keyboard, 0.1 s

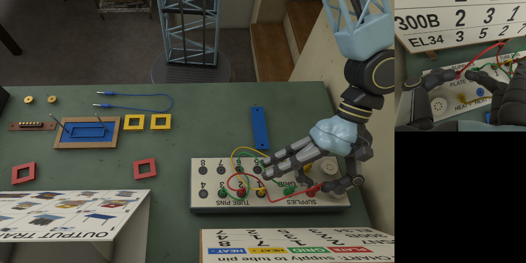R 270 570 162, -24 76 -61, -96 -9 27, 17, tips 0 -21 157, 30 124 158, 0 19 160, -30 124 158. Camera 678, -1 88 48, 100 2 0

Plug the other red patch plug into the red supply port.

> r1 i1 x1 index 0 -1 1
